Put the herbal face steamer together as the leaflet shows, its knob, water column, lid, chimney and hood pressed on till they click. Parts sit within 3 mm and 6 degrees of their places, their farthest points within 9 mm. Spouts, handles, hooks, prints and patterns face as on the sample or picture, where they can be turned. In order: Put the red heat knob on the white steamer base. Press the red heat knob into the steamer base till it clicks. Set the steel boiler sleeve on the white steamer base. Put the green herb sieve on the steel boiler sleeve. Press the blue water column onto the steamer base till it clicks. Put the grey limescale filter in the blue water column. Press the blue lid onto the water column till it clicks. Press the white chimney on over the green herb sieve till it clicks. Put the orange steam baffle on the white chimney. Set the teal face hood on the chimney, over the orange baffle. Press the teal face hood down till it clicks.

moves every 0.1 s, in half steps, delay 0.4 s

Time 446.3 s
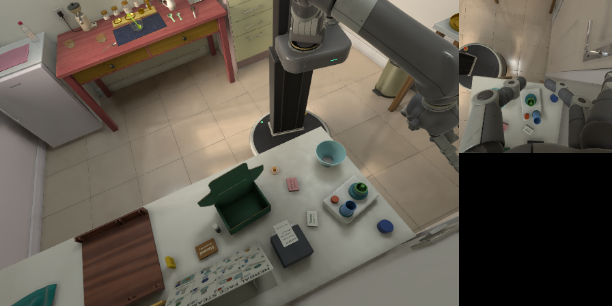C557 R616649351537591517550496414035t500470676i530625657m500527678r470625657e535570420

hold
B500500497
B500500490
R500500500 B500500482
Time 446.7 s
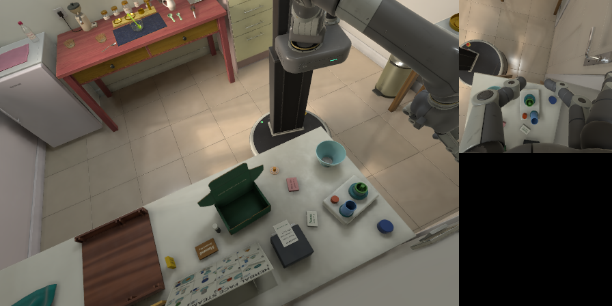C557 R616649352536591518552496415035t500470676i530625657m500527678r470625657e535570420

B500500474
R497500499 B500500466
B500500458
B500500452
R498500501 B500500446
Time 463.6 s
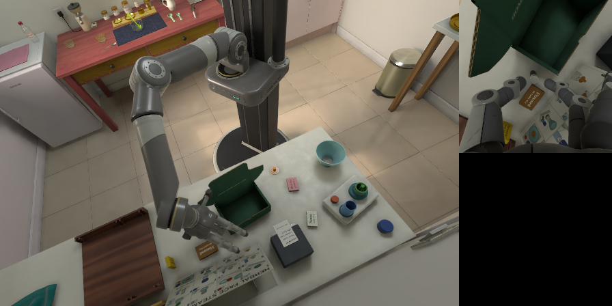C557 R447709306517597514584493447035t500470676i530625657m500527678r470625657e419605387

Rt500508497i500494505m500487495r500496504
Rt500512495i500493506m500480491r500493506
Ri500492506r500492507
Rt500513495i500492506m500480492r500492506
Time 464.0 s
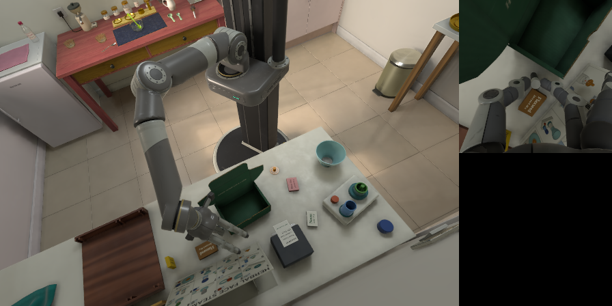C557 R447715307517598514584493447016t500480676i530625657m500519679r470625657e418608386

Ri500492506r500492506
Ri500492505r500492506
R500488500i500492505m500481492r500492505
R500470500i500492505r500493505
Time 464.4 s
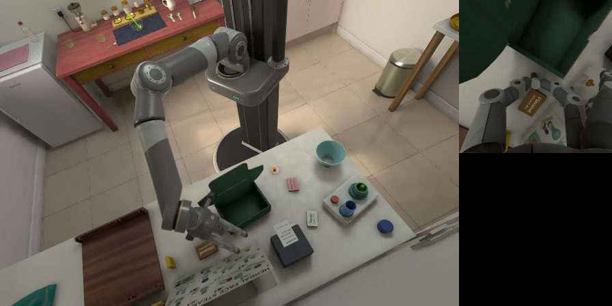C557 R447716307517598513584493447013t500481676i530617663m500517678r470618663e418608386

R503444501i500492505r500496502
R504418500500502500500i500492505r500496502e504458514
R518404501500508500500i500492504r500500499e508452514
R535406504502514499500e516446517
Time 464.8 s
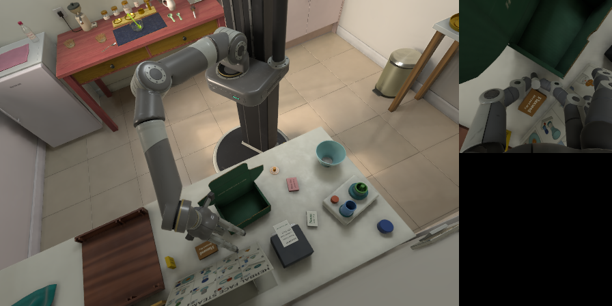C557 R447715307517598513584493447013t500481676i530608669m500517678r470610669e418607386

R557418505502520499500e522448514
R578436507501530502500i500497501e523454512
R593458511501536502500
R602478511502538499500
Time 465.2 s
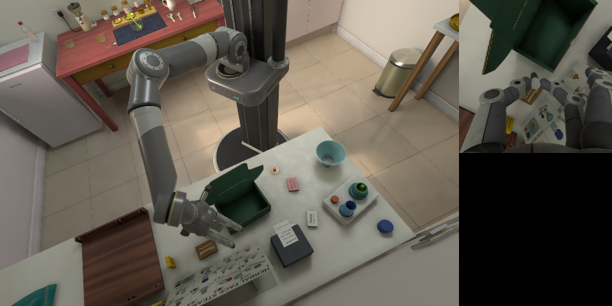C557 R450696307517598512582493443013t500481676i530598675m500517678r470600675e420595390

R605492509501540497500
R605500509499542498500
R606498511500540500500
R606498511500540500500e540482491
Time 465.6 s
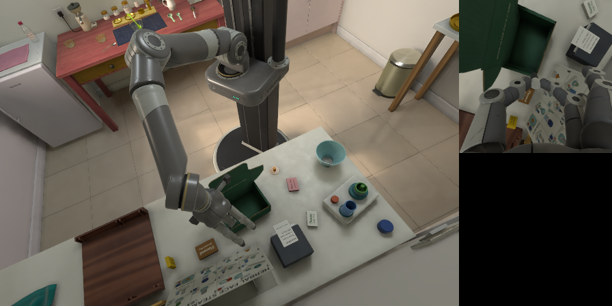C557 R465684308519598509569494428013t500481676i530595676m500517678r470601675e424587392

R606500511499542498500e542484490
R603500510499542498500e549482491
R605498509500540500500e557480490
R608500510500540500500e563482489
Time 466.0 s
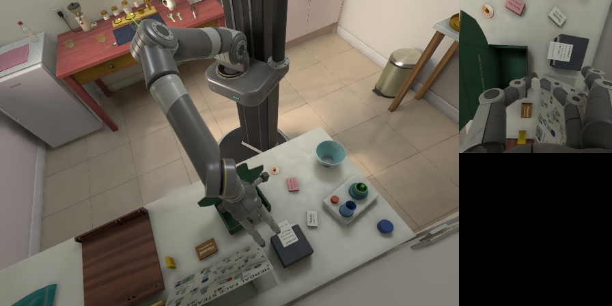C557 R489683310521598503544494410013t500481676i530594676m500517678r470601674e433582391

R608500510498540501500e568484491
R604498512498542501500
R606498511499542498500
R605498509499540498500
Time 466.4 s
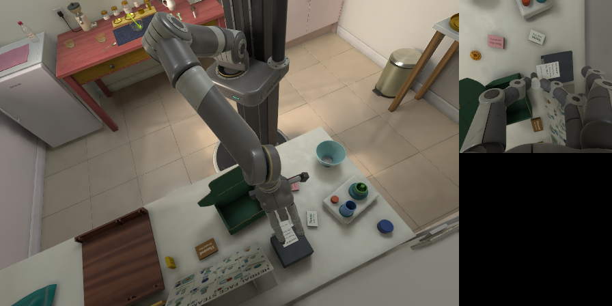C557 R515683313520598496510494401013t500481676i530594676m500517678r470601674e448577388

R605500509498540501500
R608502510498540501500
R604506512499540498500
R597510511499538498500
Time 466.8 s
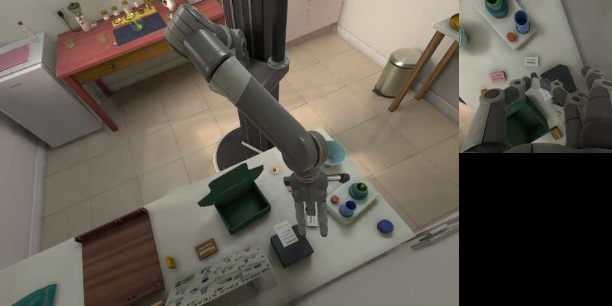C557 R539683315518598490478494403013t500481676i530594676m500517678r470601674e465575386

R576516507498530501500e567520494
R548522505498518501500
R521518502499508498500
R504508500
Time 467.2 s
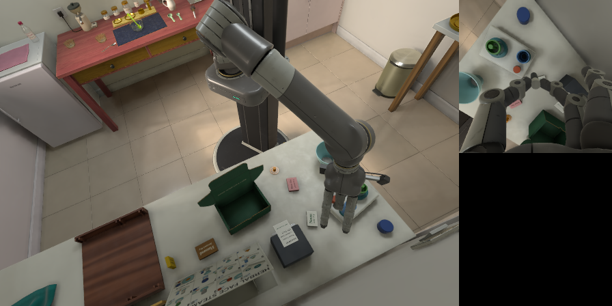C557 R560684317514598485453494412013t500481676i530594676m500517678r470601674e481575385

hold
hold
R499514503
R498530505
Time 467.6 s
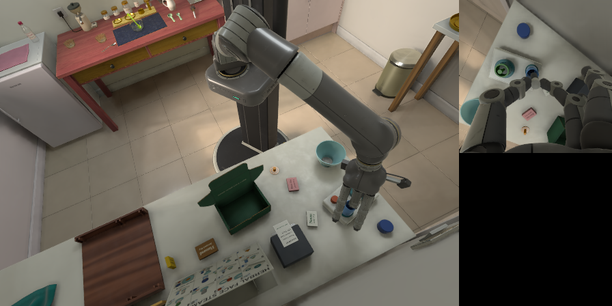C557 R571688318512598483440494421013t500481676i530594676m500517678r470601674e491580384

R500546504
R501552502
R501546502
R499534503
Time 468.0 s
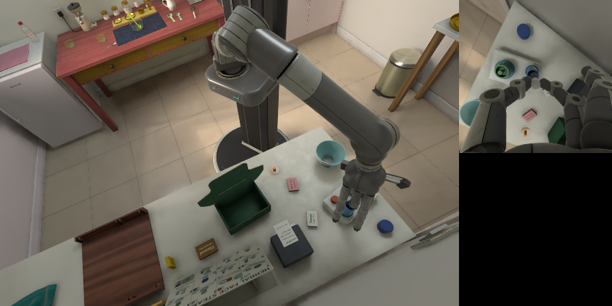C557 R571690318512598483440493420013t500481676i530594676m500517678r470601674e491581383

R499524503
R500518500
R500514500
R500512500
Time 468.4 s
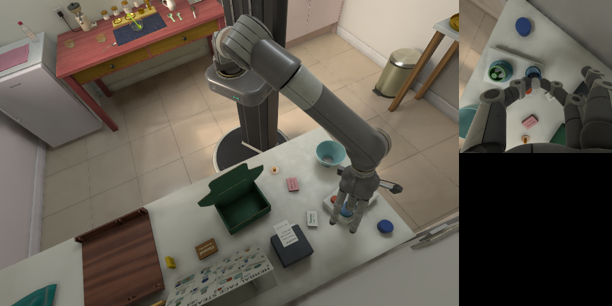C557 R571701319512598483440494420013t500481676i530594676m500517678r470601674e493585381

R498508501
hold
hold
R497502499t500506498m500490497r500504498
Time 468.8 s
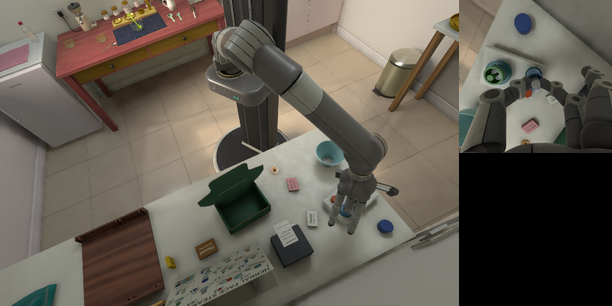C557 R572704319512598483440494420013t500481676i530594676m500517678r470601674e494586380

R497498499t500501500m500499500r500501500
Rt500498500m500501500
Rt500498500m500503500
Rt500497500m500504500
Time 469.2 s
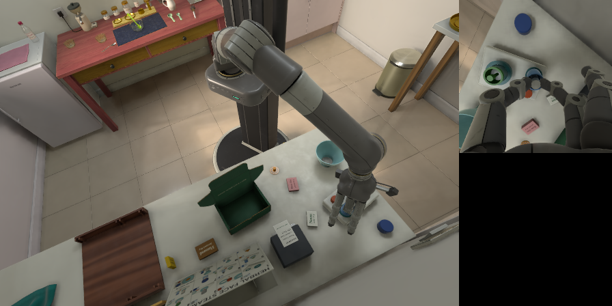C557 R572704319513598483440493420013t500481675i530594676m500517678r470601674e494586380

Rt500497499i500502499m500504500r500503498
Rt500497499i500506497m500505500r500506497
Rt500498500i500512494m500503500r500510494
R501492502i500520489r500511493
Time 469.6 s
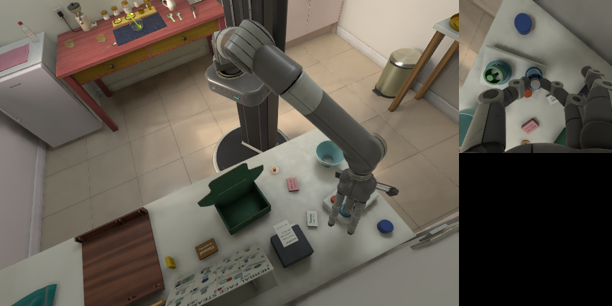C557 R571704319512598483440494420017t500478676i530594676m500519678r470600675e494586380

R501474502i500520488r500513491
R506462499498502501500i500516489r500508494
R519466498497506497500i500510492r500507495
R538482496494512492500t500493500i500506495m500507500r500507495
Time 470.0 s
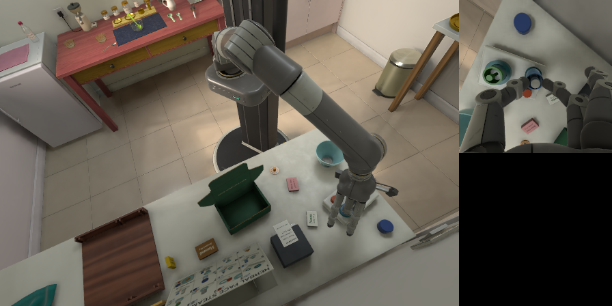C557 R571704319512598483440493420024t500476676i530606671m500523678r470608670e494586380

R558502493492518486500t500484500i500505496m500515500r500509493e527510501
R573518491488522483500t500481500m500518500r500507494e543518503
R579528491485526482500e559518509
R580534488484526483500i500502498e569524513
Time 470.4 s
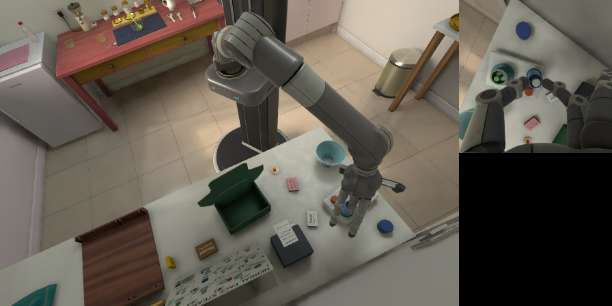C557 R576697318514597480436493424026t500475676i530621660m500524678r470617663e495583383

R575548481483524486500r500501499e576538512
R564560471486520489500e573552506
R544570462490512492500e555564495
R522566461i500503497e534566487
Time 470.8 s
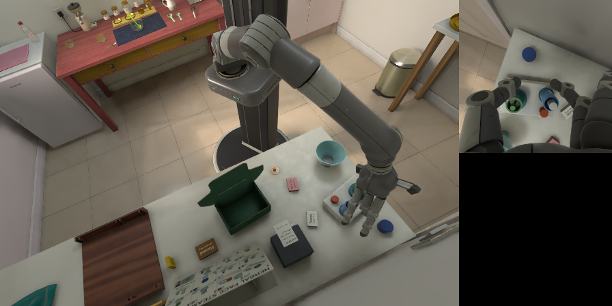C557 R593703315521592467422495437060t500457676i530623659m500541678r470624658e507588384

R508550468497502497500r500502498
R504530479
hold
hold
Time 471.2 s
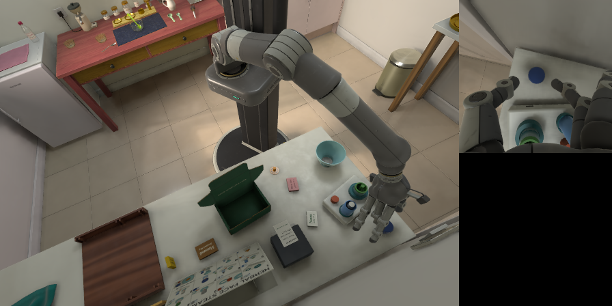C557 R603717308522589459416496446063t500456676i530623659m500542678r470623659e519601383

R498500501r500503497
hold
R498504501
R499514503
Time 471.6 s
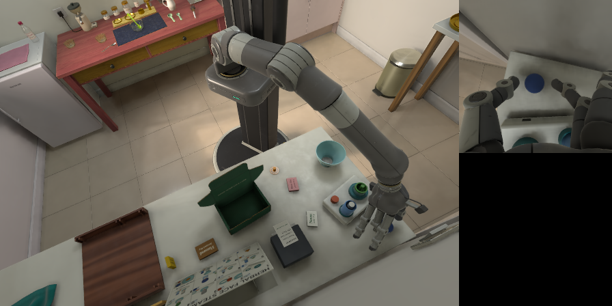C557 R603721305522588459416496446063t500456676i530622659m500542678r470623659e520606382

R499524503
R499532503
R498532501t500507500i500502498m500494500r500502498
R500524500t500512500m500488500
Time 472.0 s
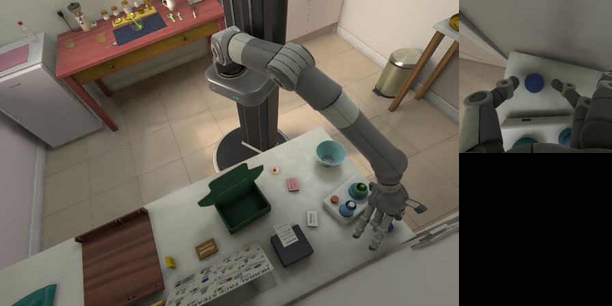C557 R603722306523588458416496446063t500456676i530622659m500542678r470622659e521606382

R501516502t500512500
Rt500502500m500498500
Rt500509498i500501499m500488497r500501499
Rt500518495i500498502m500474492r500498501
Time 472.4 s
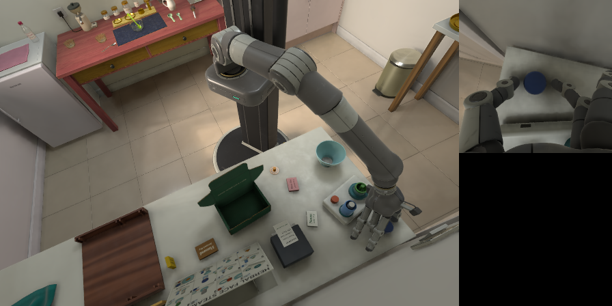C557 R603729306523588458416496446054t500460676i530622660m500538678r470622660e522610382

R497504499t500527491i500494504m500462485r500495504
Ri500492506m500466486r500493505
Ri500492506m500467487r500494504
R498496501t500524493i500492505m500469488r500496503
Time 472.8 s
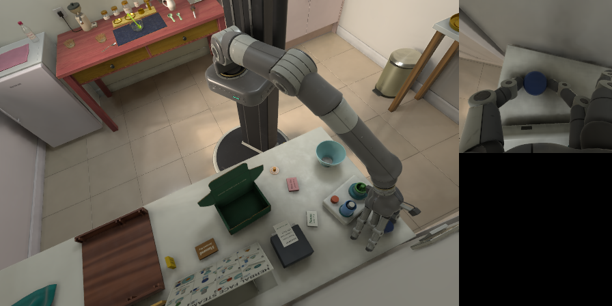C557 R603729306523588458416497446042t500465676i530621661m500530677r470621661e522611382

R498478505t500523493i500492505
R505452515i500492505r500502499
R511428534t500522493i500492505m500470489
R513416544i500492504
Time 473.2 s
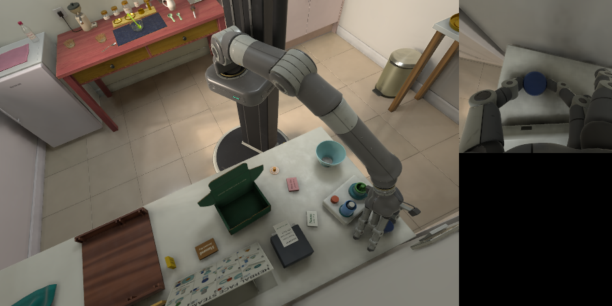C557 R603729306523588459416497446039t500467675i530611668m500529677r470607671e522610382

R512416541e485434524
R499422527
R476436506t500521494i500496502m500471490
R453448493500504500500
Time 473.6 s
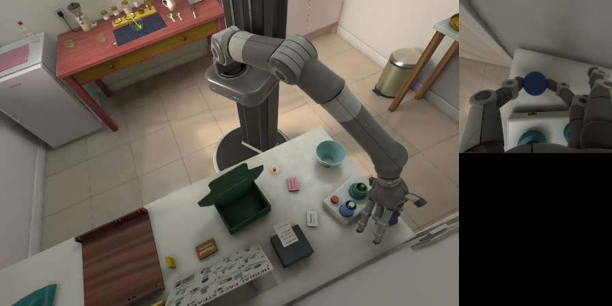C557 R605715312523588458416496446039t500467675i530601674m500529677r470608670e522598386

R427454485500508500500
R408456480503510501500t500520494r500499500
R401460479503510501500t500519494i500499500m500472490
R400466477500510500500r500499500
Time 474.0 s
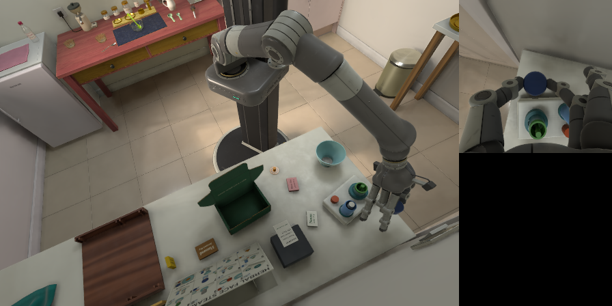C557 R601701315522588457415496447039t500467675i530596676m500530678r470608670e516586389

R401468479500510500500m500473490r500495503
R399468480500510500500r500493504
R398472478501510502500e438470508
R398476478501510502500
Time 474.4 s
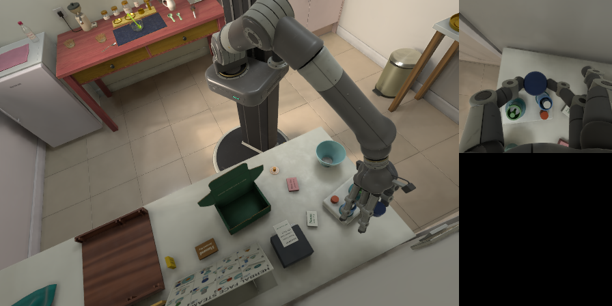C557 R580692310519588456411496454039t500467675i530594677m500530678r470607671e503575392

R397480476502510499500
R398482478502510499500r500498501
R396484479501512502500
R396486479501512502500
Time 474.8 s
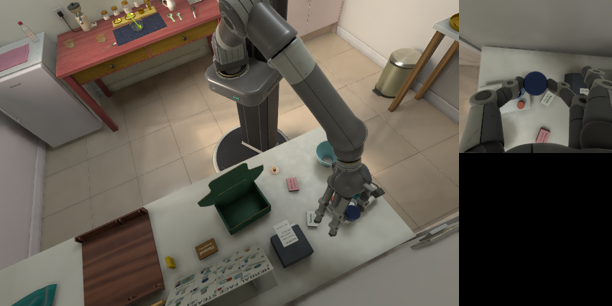C557 R557686305515588455408496461039t500467675i530594676m500530678r470600674e490567394

R395488477500510500500
R395490477500510500500
R396492479500512500500
R396492479501512502500e447496504
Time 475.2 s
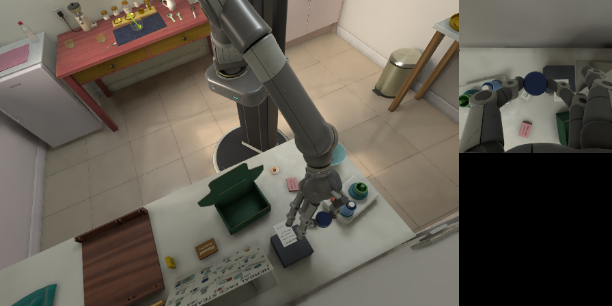C557 R534682300512588454405496469039t500467675i530594676m500530678r470599675e479563397

R395494477501510502500e446500502
R395496477500510500500e451502504
R401498479500510500500
R415498481500508500500
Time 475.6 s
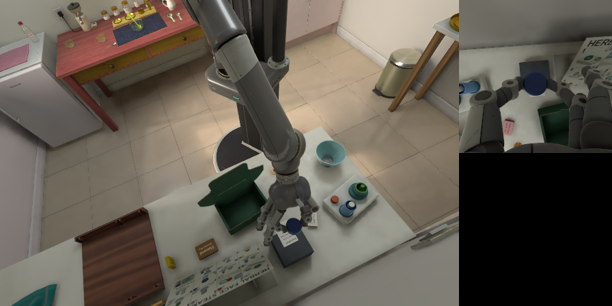C557 R514680296508588453403496476039t500467675i530594676m500530678r470599675e471561398

R439498486500506500500
R464498492498504501500
R486500498
hold
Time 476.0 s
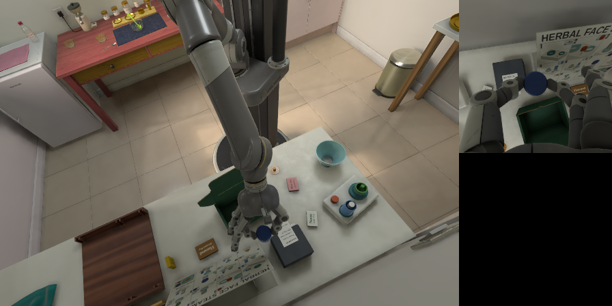C557 R489680291505588453401496484039t500467675i530594676m500530678r470599675e457562399

hold
B498500502
B490500512
B478499527
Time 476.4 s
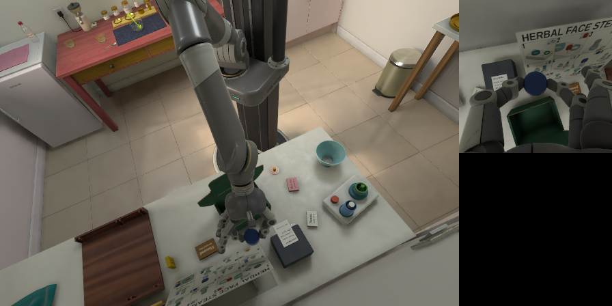C557 R484680290504588452401496485039t500467675i530594676m500530678r470599675e456562399

R506496504 B465499543
R509496505 B455498554
R503496503 B448497563
R503498501 B443496568
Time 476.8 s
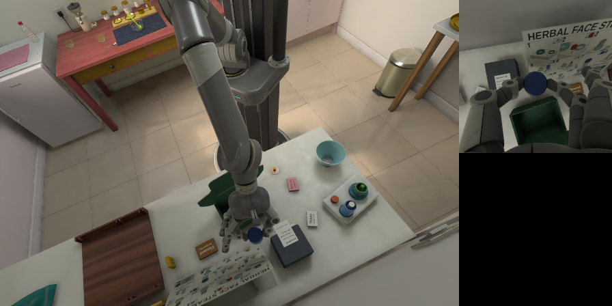C557 R493680293506588453402496481039t500467675i530594676m500530678r470599675e461562402

B442496568
B444497565
B450497559
B458498551
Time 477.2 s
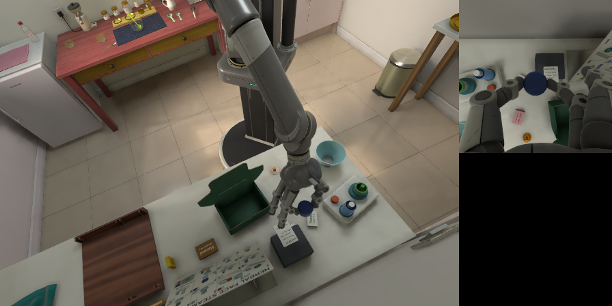C557 R533680314513588454406496466039t500467675i530594676m500530678r470599675e480562413

B468498538
B480499523
R494500496502500499500 B492499509
hold
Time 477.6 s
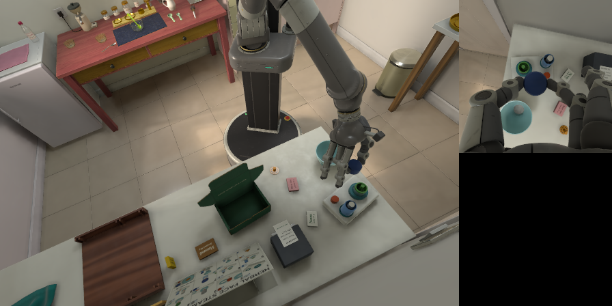C557 R580679351522588457415496447039t500467675i530594676m500530678r470599675e509562440

hold
hold
hold
hold
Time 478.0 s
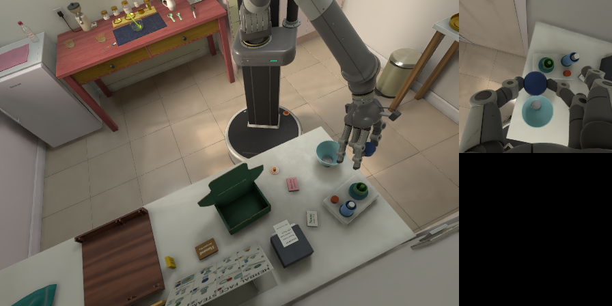C557 R587679359524588459418496444039t500467675i530594676m500530678r470599675e513562445

R498502496 B500500500
R494506487
R488514473500502500500
R480524452500504500500
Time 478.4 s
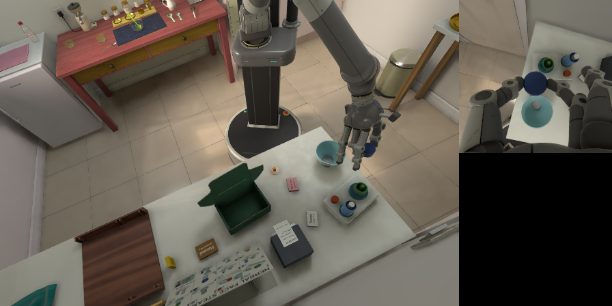C557 R587679359524588459418496443039t500467675i530594676m500530678r470599675e513562445

R473532435500506500500
R469538426500506500500
R468538424499506498500t500518495m500472490r500499500
R469538422499506498500
